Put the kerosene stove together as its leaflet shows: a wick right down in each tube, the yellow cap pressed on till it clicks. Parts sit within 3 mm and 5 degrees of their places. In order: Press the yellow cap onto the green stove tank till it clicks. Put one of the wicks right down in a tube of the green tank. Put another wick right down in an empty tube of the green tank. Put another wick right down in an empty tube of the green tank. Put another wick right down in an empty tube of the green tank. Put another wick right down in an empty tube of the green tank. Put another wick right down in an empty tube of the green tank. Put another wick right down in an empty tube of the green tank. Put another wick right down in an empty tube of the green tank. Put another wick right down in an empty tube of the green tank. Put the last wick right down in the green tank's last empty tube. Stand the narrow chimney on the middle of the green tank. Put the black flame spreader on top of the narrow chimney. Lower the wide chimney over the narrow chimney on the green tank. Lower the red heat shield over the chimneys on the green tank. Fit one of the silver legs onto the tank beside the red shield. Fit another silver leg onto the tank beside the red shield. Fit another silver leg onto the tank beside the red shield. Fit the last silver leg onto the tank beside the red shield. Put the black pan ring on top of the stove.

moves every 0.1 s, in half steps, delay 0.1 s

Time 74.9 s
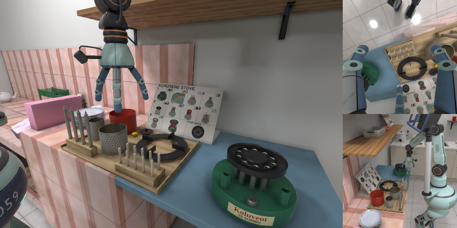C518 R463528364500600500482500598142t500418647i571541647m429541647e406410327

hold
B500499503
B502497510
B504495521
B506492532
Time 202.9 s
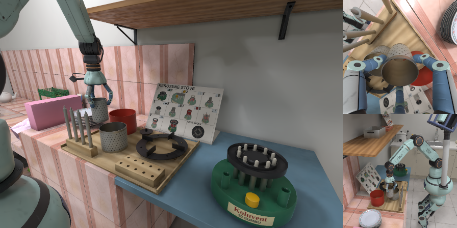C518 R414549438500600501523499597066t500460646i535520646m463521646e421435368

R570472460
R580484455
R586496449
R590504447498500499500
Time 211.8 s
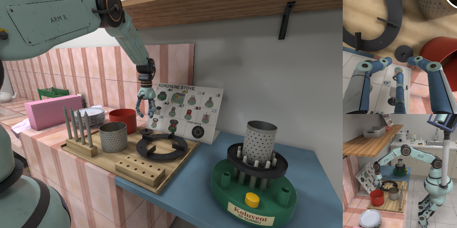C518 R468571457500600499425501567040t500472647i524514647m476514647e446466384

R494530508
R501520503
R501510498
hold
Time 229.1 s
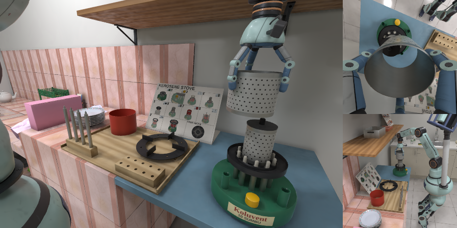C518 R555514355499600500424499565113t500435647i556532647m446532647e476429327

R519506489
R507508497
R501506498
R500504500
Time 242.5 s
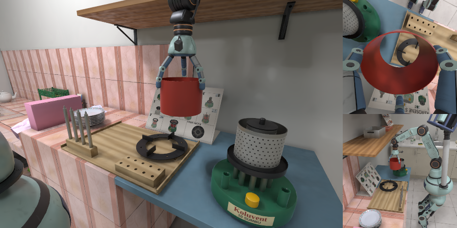C518 R511518388500600500425500566142t500419646i570540646m431539646e452419335

R582470434
R583474435
R586474435
R585476436
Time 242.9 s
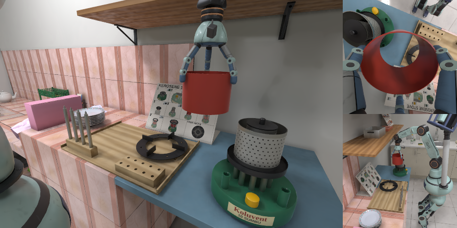C518 R529512373500600500425500566142t500419646i570540646m431539646e458419331

R587480437
R588482439
R587484440i476484506
R579484446
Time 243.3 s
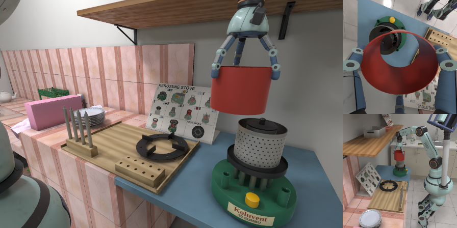C518 R549507360500600500425500566142t500419646i570540646m431539646e468424328

R561488459
R536500474
R518512488
R507512497
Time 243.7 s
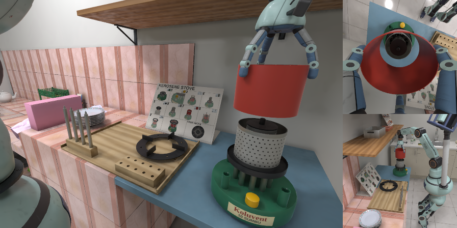C518 R560507352500600500425500566142t500419645i570539646m431539646e478430326

R503508499
hold
hold
hold
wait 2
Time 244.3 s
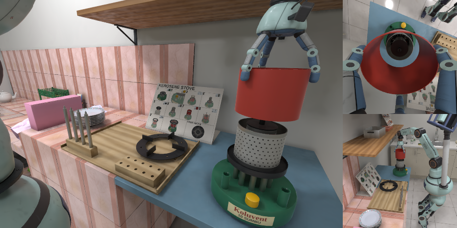C518 R561508351500600500425500566142t500419645i570539646m431539646e478431326

R498512499t501520505m523484506
R498528499
R498548499503500499500
R501564498
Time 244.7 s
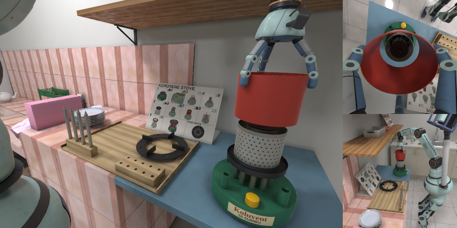C518 R561513351500600500425500566142t500419645i570539646m431539646e479431326

R499574497
R500576500502500501500
R500574500
R500570500
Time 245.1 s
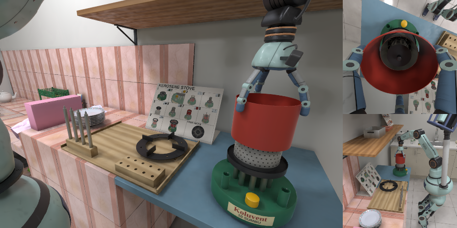C518 R561529351500600502425499566142t500419645i570539646m431539646e482434327

R500556500
R500540500
R500528500
R500522500
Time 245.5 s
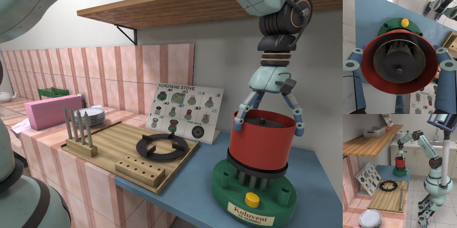C518 R561541351500600501425499566142t500419645i570539646m431539646e486438329

R500514500
R500508500t501521505i477484506m523485506
hold
hold
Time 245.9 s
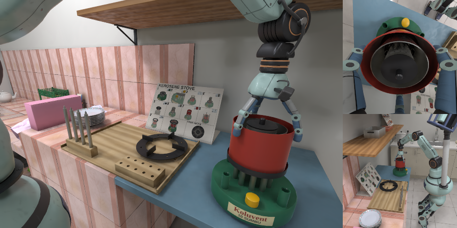C518 R561544351500600501425499566142t500419645i570539646m431539646e487439329

R499502502t501515505i482488506m517488506
R499500502t500505502i494496503m506496503
Rt500499500i501500500m499500500
Rt500498500i502501500m498501500
Rt500496498i503502499m497501499
Rt500489494i509506494m491506494
Rt500490493i509506493m491507493
Rt500495497i505504496m494505495
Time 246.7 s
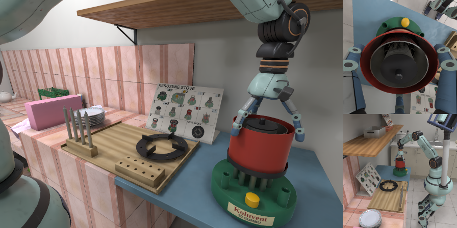C518 R561544351500600502425499566142t500411642i576543643m425542644e487439329

Rt500501500i501501499m498501498
Rt500502502i499500501m501500501
hold
R501496498
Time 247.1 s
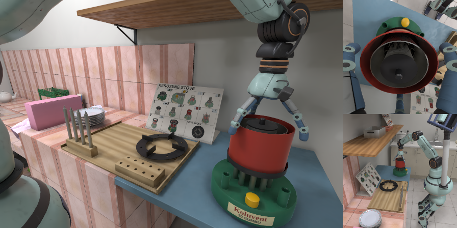C518 R561544351500600502425499566142t500407639i581547640m419547640e487439329

R501492498
R498484499
R497478501
R500474500
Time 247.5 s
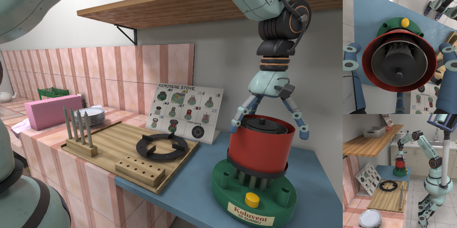C518 R561542351500600502425499566142t500407640i581547640m420547641e486438329

R500474500
R500484500
hold
hold
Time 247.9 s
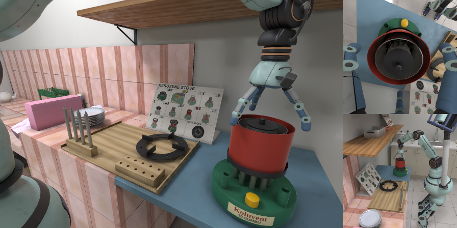C518 R560537351500600502425499566142t500407640i581547640m420547641e484437328

R494490501500502500500t500506504i494496504m506496504
R484480506500504500500t500512506i489493506m511493506
R461482515500508500500t500512505i489494505m511493505
R437488523500514500500t500509503i491495503m509494503
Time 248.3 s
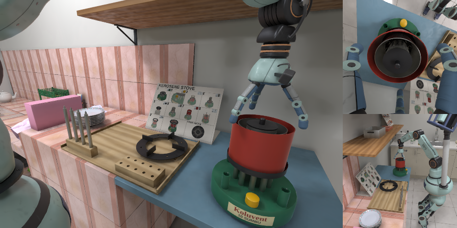C518 R559535352500600502426499567142t500413644i576543643m425544644e483435328

R418488530500520500500t500505501i490494502m512493501
R406488534499524502500t500503500i488493501m511494500
R402488536499526502500t500504500i489494500m510494500
R401490538501528503500t500510500i490494500m510494500
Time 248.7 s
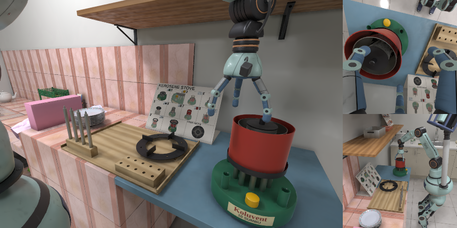C518 R542532358501600501436500577130t500423647i562536647m440535647e471426329

R401490538501530503500t500510500i490494500m511494500
R402492536501530503500t500510500i489494500m511494500
R400492535501532503500t500508500i489494500m510494500
R400494535501534503500t500509500i489494500m510494500
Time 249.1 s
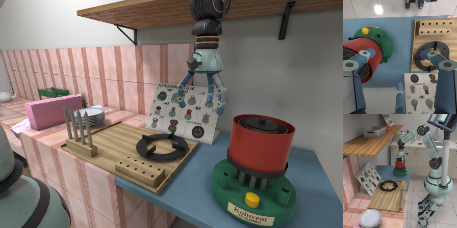C518 R520530366501600501455499589103t500434647i549528647m452528647e457418329

R400494535501534503500t500509500i490494500m510494500
R400496535501534503500t500510500i490494500m510494500
R400498535501534503500t500510500i490494500m510494500
R400498535501536503500t500509500i490494500m510494500
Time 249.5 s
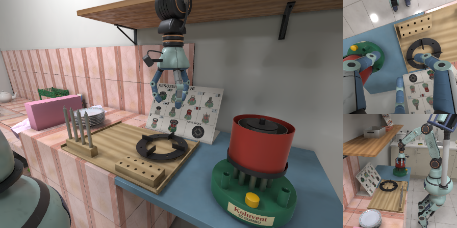C518 R498529373501600501480499598076t500446647i537521647m464521647e444413327

R400500535499536502500t500511500i489494500m511494500
R399502537501536503500t500512500i491495500m506497500
R401502538501534503500t500512500i495497500m505497500
R402504536501534503500t500513500i497498500m503498500
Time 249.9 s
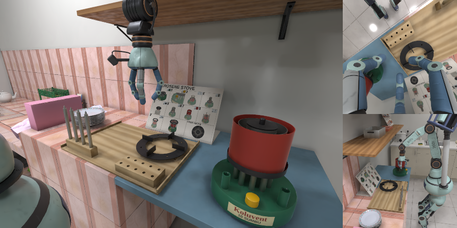C518 R475529381501600500507500600049t500459647i525514647m475514647e436411324

R401506538501534503500i499500500m501500500
R401506538501532503500t500505498i492495497m508495497
R401506538501532503500t500504500i499500500m501500500
R401506538501532503500t500506499i494496498m506496498
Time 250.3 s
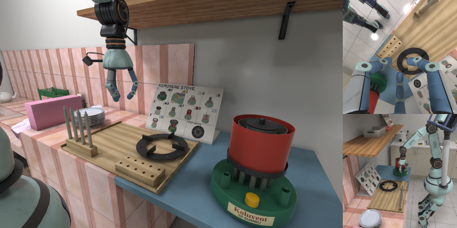C518 R454530388501600500532500595035t500472646i521512646m479512646e432411325

R401508538501528503500t500511497i489494495m511494495
R400508539501526503500t500500501i503502501m497501501
R403508539501524503500t500497501
R409510536501522503500t500495502m492505503
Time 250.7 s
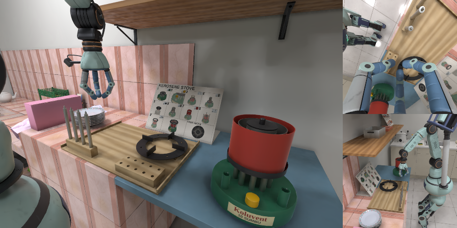C518 R432531396501600499552500585018t500480645i513508643m487508643e428412330

R429512528501516503500
R452516519501510503500
R476524511502506501500
R492528504
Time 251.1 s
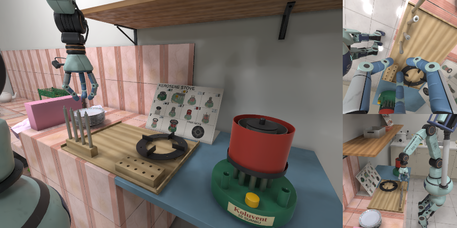C518 R416534402501600499563500578034t500475647i522513647m479512646e424414337

R499520502
R502510501
hold
hold
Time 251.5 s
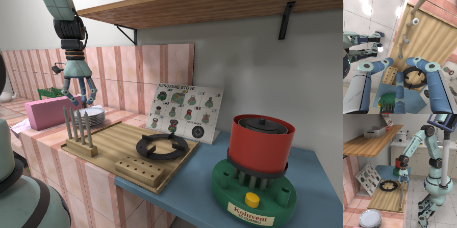C518 R415539402501600500564500577034t500475647i522513647m479513646e424415340

R500500500
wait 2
R501522503t500512500i490494500m510494500
R499544504
R499558504t500509500i492495500m507496500
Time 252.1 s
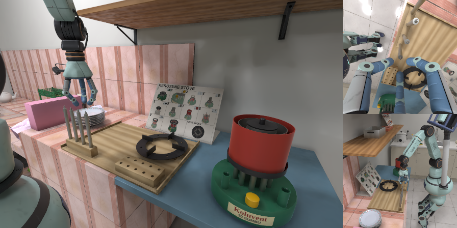C518 R415540402501600500564500577030t500478647i520512647m480512647e424416341

R501562503t500508496i489494495m510494495
R500548500t500502500i497498500m503498500
R500528500t500505498i494497497m506496497
R500514500i493496496m508496496
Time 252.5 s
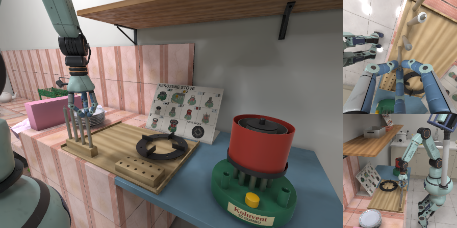C518 R415552403501600500564500577010t500487646i511506646m488507646e423421350

Rt500507497i491495495m509495495
Rt500508497i490495495m510495495
Rt500508496i489494494m511495494
Rt500509496i488493494m512494494
Rt500509495i487493493m513493493
Rt500510495i486492492m514493492
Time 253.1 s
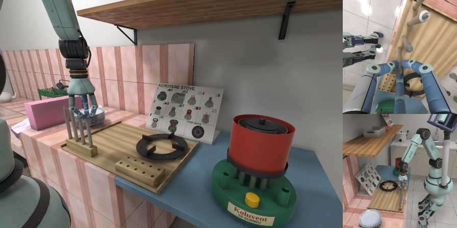C518 R415554403500600500564500577008t500489646i511506646m489506646e423421351

Rt500509495i487493493m513494493
R500500500i488493493
R500486500t500508496m512494493
R500470500i487493493
R499446497t500509496m513494493
R501430498
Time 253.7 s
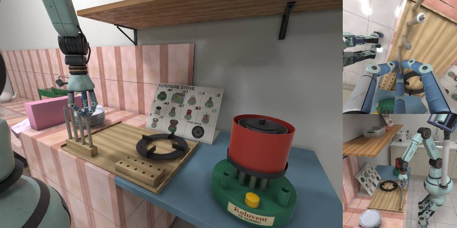C518 R415549403501600500564500577009t500489646i511506646m489507646e423420348

R511436498500502500500
R524448497499506502500
R547456490499510502500t500508496i488494493m512494494
R569462486500514500500i488494494m511495494
